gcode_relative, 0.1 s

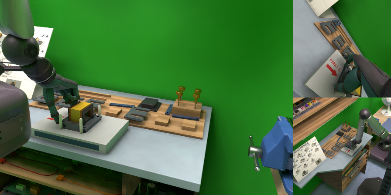R 441 87 53, 2 -24 -97, 99 15 -2, 82, tips 15 10 124, 23 120 117, 4 94 125, -10 40 66, -21 39 59. Base. Camera -103 -341 361, 89 29 -34, 33 -94 6

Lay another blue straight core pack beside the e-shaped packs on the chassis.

G91 G1 X0.1 Y5.4 Z8.3 A0.0 B0.0 C0.0 S88.3
M100 (thumb) 0.2 -16.1 0.0
M100 (index) 1.1 -20.5 7.3
M100 (middle) 2.1 6.6 -0.2
